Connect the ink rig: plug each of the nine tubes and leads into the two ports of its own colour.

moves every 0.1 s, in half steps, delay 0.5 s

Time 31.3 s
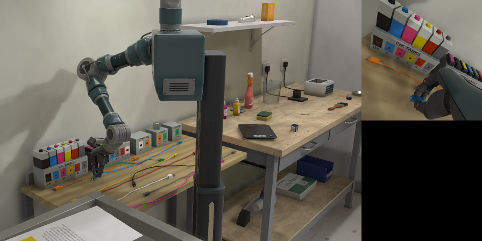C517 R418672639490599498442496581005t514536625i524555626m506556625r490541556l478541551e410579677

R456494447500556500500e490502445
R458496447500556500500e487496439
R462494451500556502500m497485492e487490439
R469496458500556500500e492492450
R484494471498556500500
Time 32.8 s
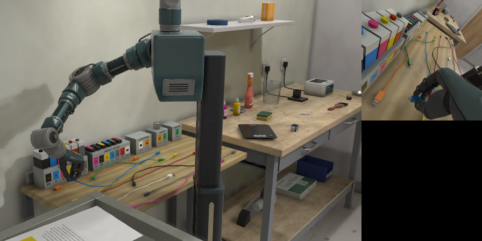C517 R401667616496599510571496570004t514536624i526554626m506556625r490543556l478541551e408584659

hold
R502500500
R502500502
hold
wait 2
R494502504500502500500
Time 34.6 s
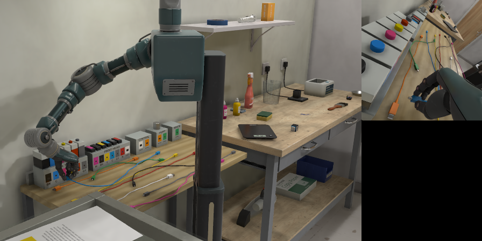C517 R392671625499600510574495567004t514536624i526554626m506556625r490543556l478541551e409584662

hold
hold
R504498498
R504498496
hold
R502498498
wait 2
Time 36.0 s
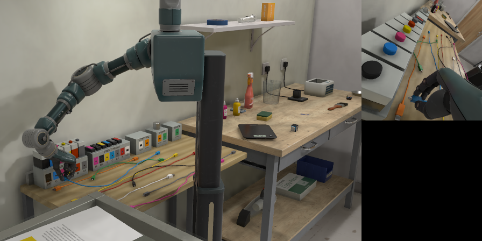C517 R390672626499600509575495566004t514536624i526554626m506556625r490543556l478541551e409584662

R491500509
R489498509
R490498507500502500500
R492498505
R494498504
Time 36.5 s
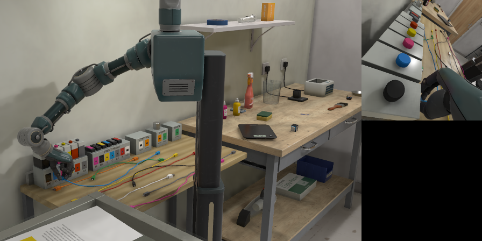C517 R387673629501600508583495555004t513536624i526554626m506556625r490543556l478541551e409585664

R494498504
R494498504
hold
hold
R492500505
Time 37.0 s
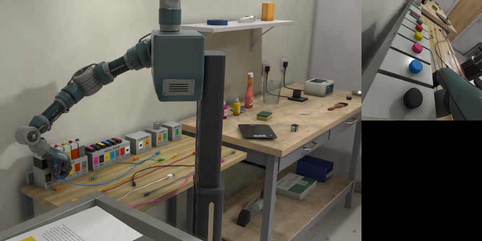C517 R384673631501600508584495554004t513536624i526554626m506557625r490543556l478541551e409585663

R488498505
R484498507
R482498507
R481498509
R479498510
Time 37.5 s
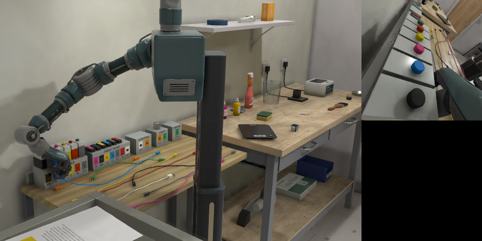C517 R384673632502600507584495554004t513536624i526554626m506557626r490543556l478541551e409585663

hold
hold
R494498502
R504498498
R504498498
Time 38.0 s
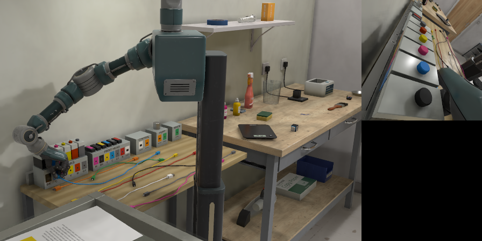C517 R382672632503600507584494554004t513538624i526555626m506558626r490543556l478541551e409585661

hold
hold
Ri494483493
Rt504521491i495489495m500489494r500499502l500499501
Rt502506498i497498498m500498498r500498505l501498505
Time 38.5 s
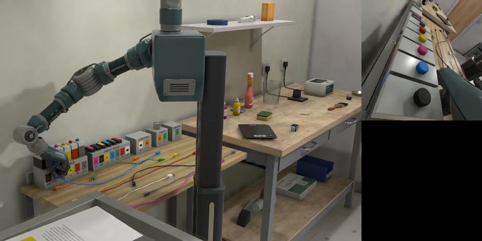C517 R383672632502600508584494554004t513538624i526555626m506558626r490543556l478541551e409585663

Rt502495500i499508500m500504500r500496507l501497506
Rt501493500i499507499m500505500r500498507l501499506
Rt502493500i499506499m500505500l500500504
Rt501494501i500502500m500503500r500501503
Rt501496500m500501500r500500502
Rm500499500
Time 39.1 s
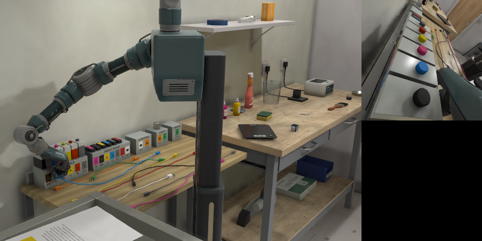C517 R383672632501600508584495554006t514537624i524557626m506559625r490542559l479540554e409585663

R504494496t501498500
R506490494
R515480487500496500500
R525472480500488500500t500501500
R528478474500474502500t500502500
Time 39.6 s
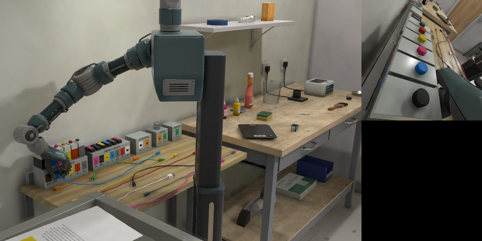C517 R383672632501600508584495554019t515530624i524563626m506564625r490540566l478539559e409585663

R528490472502460502500
R528496468502448500500
R528498468502444500500t499501500
R528498468500442502500
R528498470500442502500
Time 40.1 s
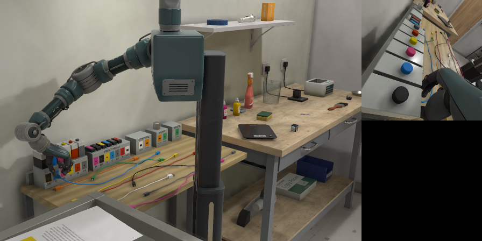C517 R386667628499600508578496562019t516529624i524563626m506563625r490540566l479539559e408582665

R528500470500442500500
R528500470502442500500
R526500468500442502500
R526500468500442502500
R528500470500442502500
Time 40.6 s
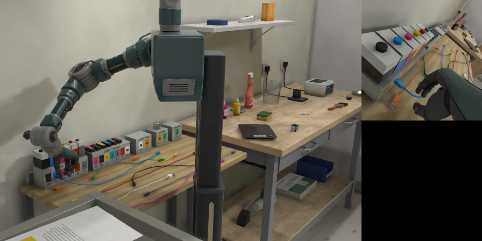C517 R393667620495600507538496592017t515531624i524563626m506563625r490540566l479539559e406580659

R528500470500442502500
R526502470500442502500
R526508470500442500500e501500486
R526510472500442500500e506514496
R526514472500444502500e506518502
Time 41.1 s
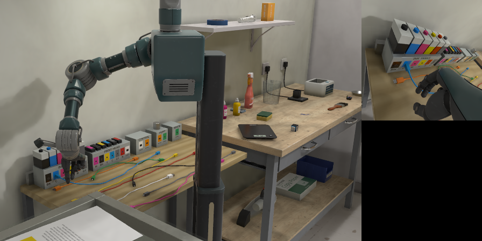C517 R400667612491600503479495598017t515531624i524563626m506563625r490540566l479539559e405578653

R520520478498452502500e508522505
R513524485498462502500e506516506
R507526491500472500500e506516506
R504526496500482500500e507516508
R502516500e507512508
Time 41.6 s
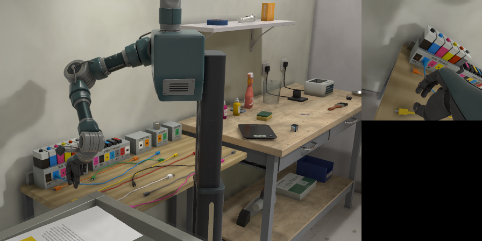C517 R406669605490599498436495576017t515531624i524563626m506563625r490540566l479539559e405579650

R502506500500498500500
hold
R502498498
hold
hold
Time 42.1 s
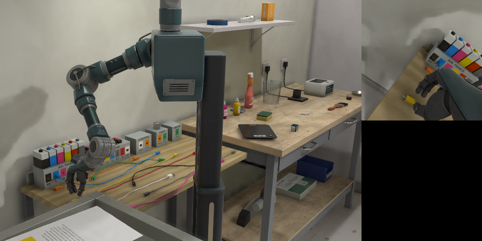C517 R407676603491599495420496560017t515531624i524563626m506563625r490540566l479539559e407583652

R500508494
R495518490500502502500
R497522492
R502520496
R502518498
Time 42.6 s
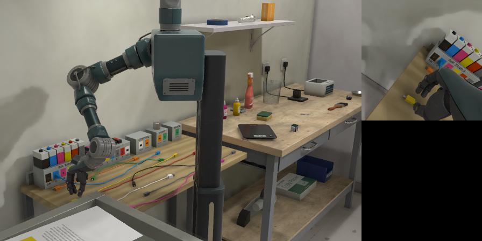C517 R407676603491599495420496559017t515531624i524563626m506563625r490540566l479539559e407583652

R502516498
R502510500
hold
hold
Rt500504500i500494500m500495500
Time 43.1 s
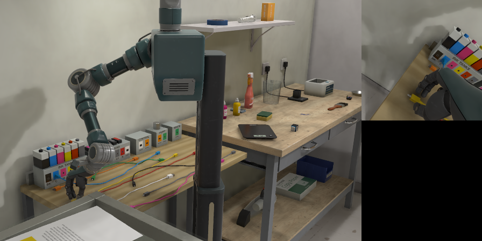C517 R406681601490599495420495560017t515531624i524563626m506563625r490540566l479539559e409586650

hold
Rt500505500i500494500m500495500
Rt500505500i500494500m500495500
Rt500501500i500497500m500495500
Ri499499499m500494500
Rt501508498i498494498m500497499
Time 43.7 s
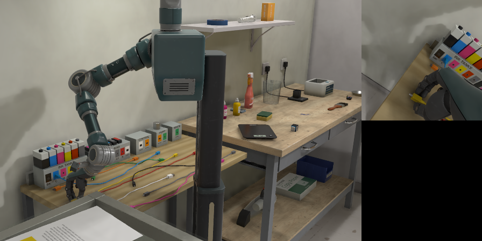C517 R406682601490599495420495560012t515533624i524559626m506560625r490540566l479539559e409587649

Rt502520493i498489496m499493496r500500498l500500498
Rt503530487i497485494m499489493r500500497l501500497
Rt504531486i496484493m499487493r500500497
R504498498r500500497l501501497
R504486500t504529487i496483493r500500497
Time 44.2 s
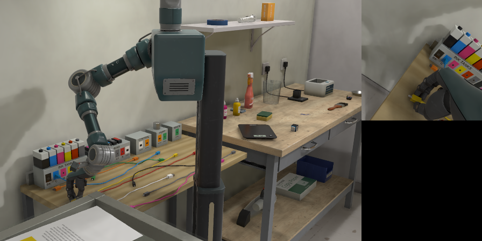C517 R406682602490599495420495560008t515533625i524556626m507556626r490540566l479539559e409586649

R498472502500506500500t504526489i497484494m499488494r500500497l500501498
R490460505500516500500t503521492i498487495m499491496r500500497l500500498
R483454509500530500500t503522492l500500498
R475458514500542500500i497487495m498490495r500501497l500501498
R467464518500550500500
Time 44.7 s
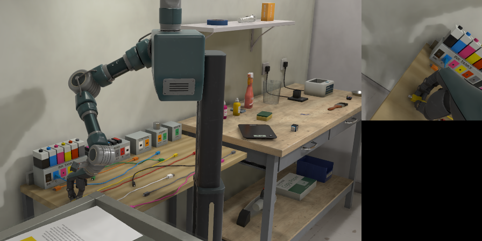C517 R407681601490599495420495560004t514536624i523555626m507556625r490540562l479540555e409586650

R465472521500554498500
R470480522500554498500r499501499l500501499
R478488526502554500500
R490492529502556500500e503506508
R504496532500556500500r500502499e499498508
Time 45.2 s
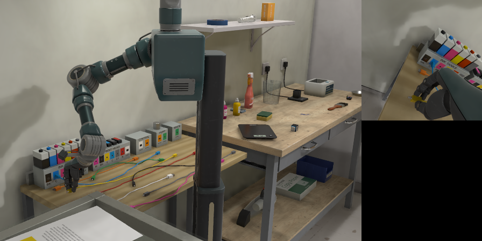C517 R400669606489599498446496584005t513536624i524554626m506556625r490541557l479541552e407582653

R515498533500554500500e497492512
R523500534500554498500e497490516
R527500538500556498500e502496526
R529500538500556500500e502494530
R531500538500554498500e503492534
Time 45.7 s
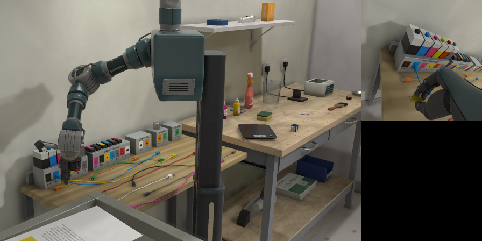C517 R396667613490599504490495599005t513536624i524554626m506556625r490542556l478542551e407583657

R531500538500554498500t505524491i497486495m500489495
R527502540500554498500
R521506545500552498500
R505510546500542500500m499488494
R485514543500526500500
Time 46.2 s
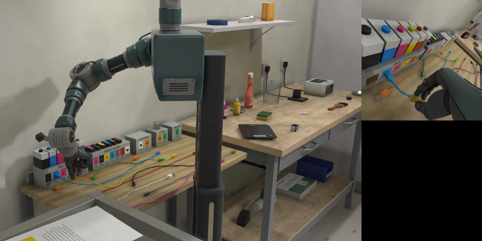C517 R403667624494600507540496592005t513536624i524554626m506556625r490543556l478542551e407581664

R477516536500512500500
R480512524
R487506511
R496502502
hold
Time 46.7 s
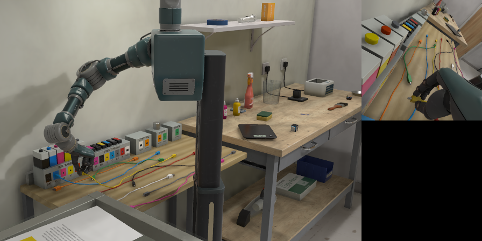C517 R405669636498600509573496568004t513536624i526553626m507556626r490543556l478542551e411582676

hold
R498500502500506500500
R494502506500510500500
R491504511502514500500
R487504511502518500500
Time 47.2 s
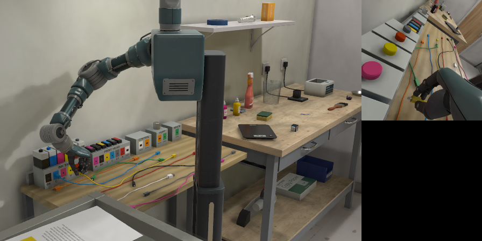C517 R402671639498600509574495567004t513536624i526553626m507556626r490543556l478542551e412582678

R489502511500518500500
R491500509500512500500
R493500509500506500500
R490498507
R490498507
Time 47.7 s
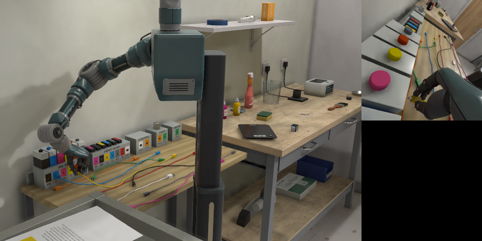C517 R400672641499600510580495559004t513536624i526553626m507556626r490543556l478542551e412583678

R492498507
R492500507
R492500505
R494498502t505526490i495486494m499487494
R496498502502500502500t505529488i494485493m499486493
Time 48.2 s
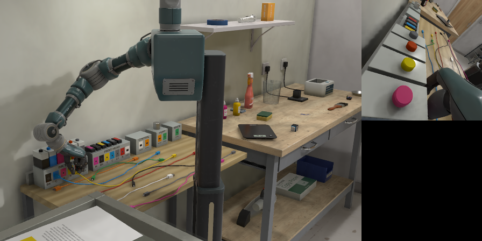C517 R397672644500600509584495554004t513536624i526553626m507556626r490543556l478542551e413582679

Rt506531486i494484493m498484492
Rt506531486
Ri495483493
R498498500
R494498502
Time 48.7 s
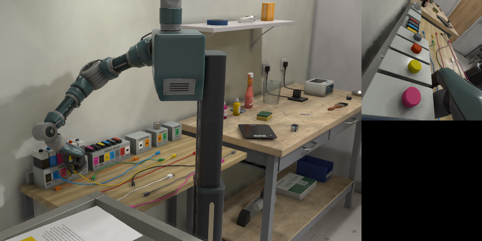C517 R396672645501600510584494554004t512536624i525553626m508557626r490543556l478542551e413582679

R488500505
R484500505
R482500507
R481500507
R479498508
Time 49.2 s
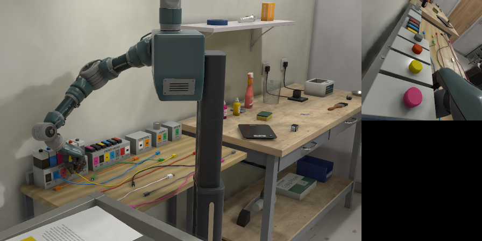C517 R395672645501600510584494554003t510536624i527552626m502556626r490543556l478542551e412582679

hold
hold
hold
R484500507
R483500511
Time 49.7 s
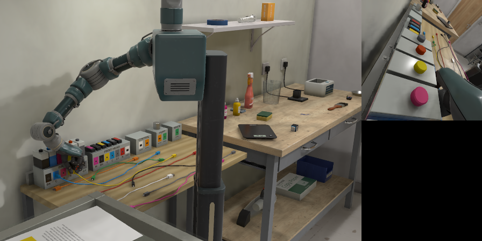C517 R394672646501600510584494554003t509537624i527553626m502557626r490543556l478542551e412582678

hold
hold
R494500502
R504498498
R504498498
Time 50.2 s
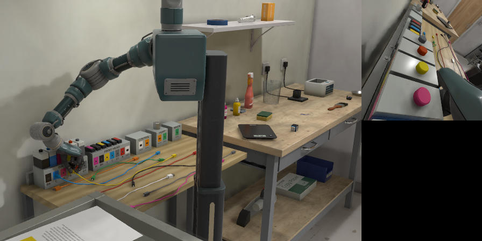C517 R393672646502600509584494554003t509537624i527553626m502557626r490543556l478542551e412582678

hold
R502498498
hold
hold
Rt507523491i494489495m503489494r500499502l500499501
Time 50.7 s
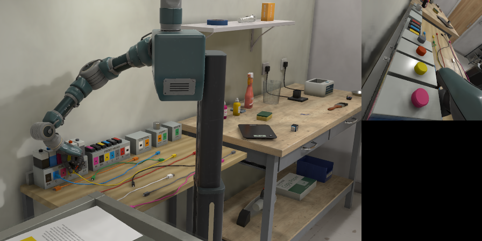C517 R394672646501600510584494554003t510537624i527553626m502556626r490543556l478542551e412582679

Rt506507497i497499498m504498497r500499504l501499503
Rt505496500i499509500m503505499r500497507l501498507
Rt504494501i500509500m501505500r500498507l500499504
Rt504494501i499507499m501504500r500499505
Rt501497500i498502499m501503500l500500502
Rm500501500r500500502
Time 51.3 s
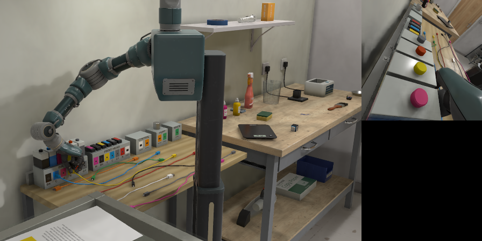C517 R394672646500599510584494554004t511537624i526554626m504557626r490542557l478541551e412582679

hold
R504496496i500499500m500499500l500500501
R506490494
R515480487500496500500
R527472480500490500500l501499501
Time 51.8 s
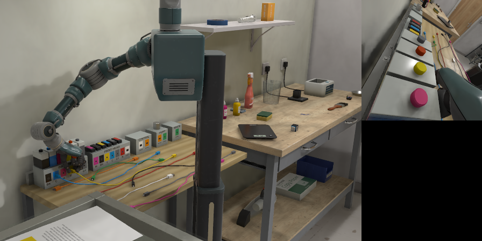C517 R394672646500599510584495554017t515532624i524563625m507563625r490540565l478540557e412582679

R532478474500476500500
R530488472500462500500
R532496470500452500500
R534500469500446500500
R534500469500444502500
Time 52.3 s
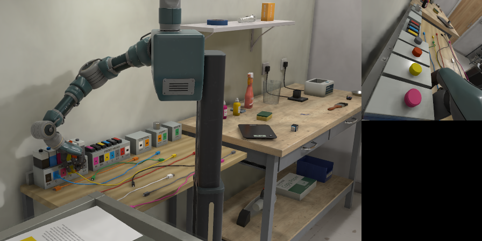C517 R396669644499599510583495556016t515531624i524562625m507562625r490540566l478540559e412580680

R532498470502444502500
R534498469502444500500
R534500469500444500500
R532500470500444500500
R532500470500444502500
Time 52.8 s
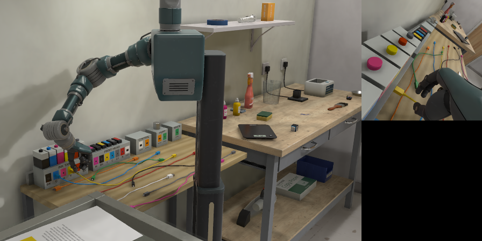C517 R403667637495600508554495584016t515531624i524562625m507562625r490540566l479539560e410580675

R534500469500444502500
R534500469500444500500
R532502470500444500500e489492461
R532506472500444500500
R532510472500444500500
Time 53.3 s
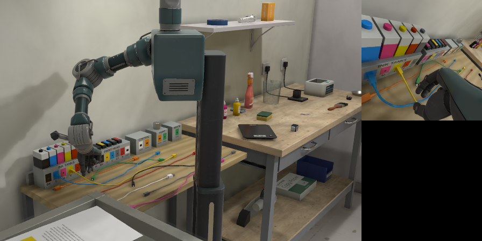C517 R411667629491599505504495600016t515531624i524562625m507562625r490540566l479539560e407579667

R530514472500446500500e502510474
R524520478500454502500e510524493
R517524487500464502500e513530507
R510526493500474500500e511524511
R504526498500484500500e509518511
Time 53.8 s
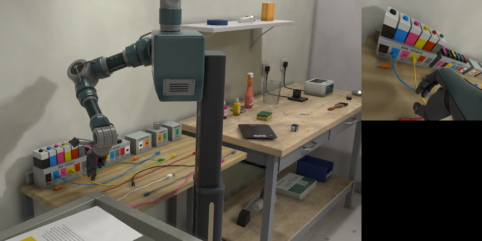C517 R420668621490599500453495588016t515531624i524562625m507562625r490540566l479539560e405578656

R502516498500492500500e507510508
hold
R502500498
hold
hold
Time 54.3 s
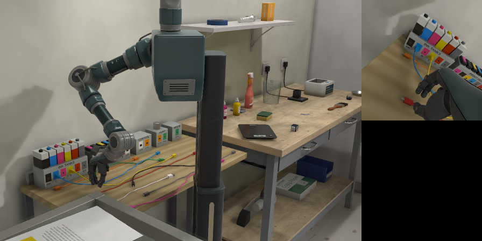C517 R424674617490599496426495567016t515531624i524562625m507562625r490540566l479539560e408585656

hold
R498508494i500501500m500501500
R495516490
R497520490
R502520494
R502520500
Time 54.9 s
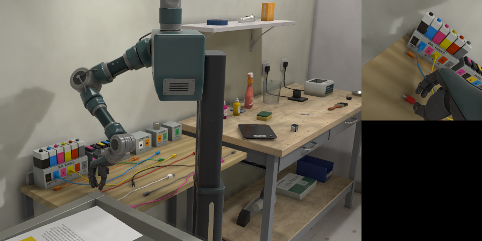C517 R424676617491599496424496565016t515531624i524562625m507562625r490540566l479539560e409585657

R502516500e509516511
R502510500
hold
hold
Rt499501500i500498500m500498500
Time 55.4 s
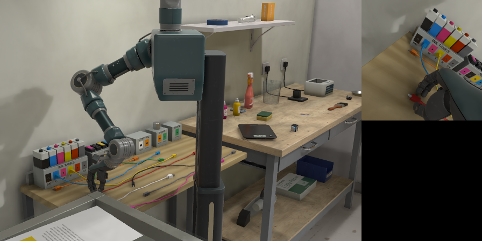C517 R423681616491599496424496565017t515531624i524563625m507563625r490540566l479539560e410588655

Rt500504500i500496500m500495500
Ri500496500
Ri500495500m500495500
R502504500500500502500t499505500i500495500m500495500
Ri500495500m500495500
Rt500501500i500498500m500495500
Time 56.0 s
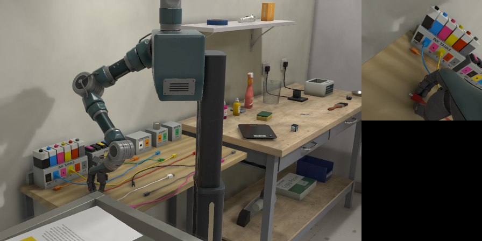C517 R423682616491599496424496565015t515531624i524561625m507562625r490540566l479539560e411590657

Rt500508498i499497499m499497499r500500499
Rt502520493i498492497m499493496r500500497l500500498
Rt503530487i497488494m499489493
R502502500500500500500t503531486i497487494m499488493r500500497l501500497
R500492500i497485494m499487494r500500497
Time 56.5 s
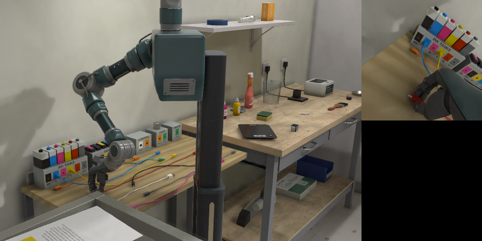C517 R423681616490599495424495565009t515532625i524556626m507556626r490540566l479539560e411590657

R500480500r500500497l501501497
R496466502500512500500t502521492i498488495m499490495r500500497
R488460507500526500500i497489496r500500497l500500498
R479462514502540500500t503522492r500501497l500500498
R473466518502552500500m499489495l500500498
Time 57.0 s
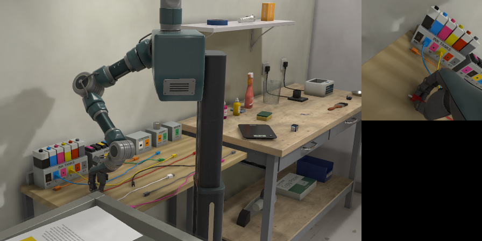C517 R423681616490599495424496565005t515536624i524555626m507556625r490540562l479539556e411589657

R469472520500558500500
R467478520500558500500r499501498l500501499
R469482520500560498500e499490518
R469486520500560498500e493482511
R475490520502560500500i497488495r500502499l500501499e495486512
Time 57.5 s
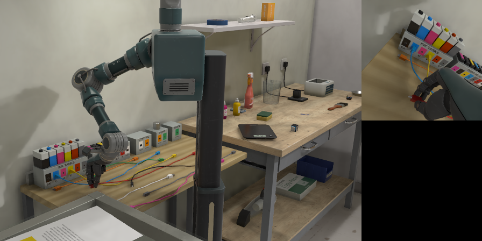C517 R418672619490599499445496584005t514535624i524555626m507556625r490540558l479540553e409586662

R484494523502558500500e495484512
R496496526500558500500e500486522
R504496530500560500500t504525490i497487495m498487493
R515500533500560498500t503522492i498489496m499488495
R519502537500558498500
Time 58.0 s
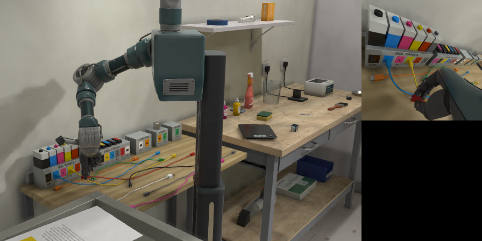C517 R410668625491599504498495600005t514536624i524555626m507556626r490542556l478541552e409583667

R519504539500556498500i498488495m500489494
R511506541500552500500
R493512543500538500500
R477518540500524500500
R474516530
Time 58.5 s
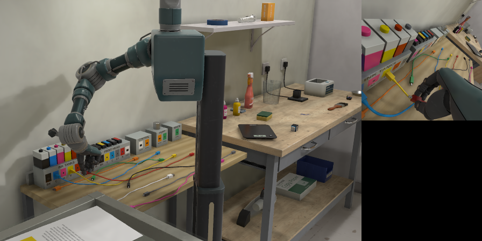C517 R411667634495600508550495586005t514536624i524555626m507556626r490543556l478542551e412583676

R481510517
R492504507
hold
hold
R500498500500500500500
